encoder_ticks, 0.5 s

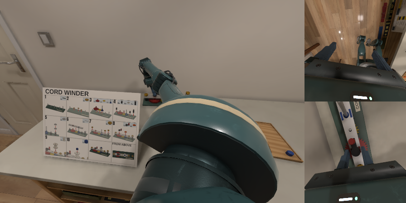R joints 70 63 -43 23 -136 100 115, 345 -738 82, -28 -9 -96, -32 95 1, 35. L joints -2 124 33 118 -46 96 -139, 306 294 338, 0 0 -100, 0 -100 0, 110. Torso joints 344. Base. Head -66 34. Camera 66 -81 491, 34 -75 -56, -91 -41 0
2842,2760,1561,2307,505,3189,3357,35,2021,3458,2424,3391,1523,3142,472,110,344,0,0,2048,1302,2437

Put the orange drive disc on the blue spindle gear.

2751,2902,1598,2595,610,3303,3374,35,2022,3458,2424,3391,1523,3142,472,110,344,0,0,2048,1302,2437
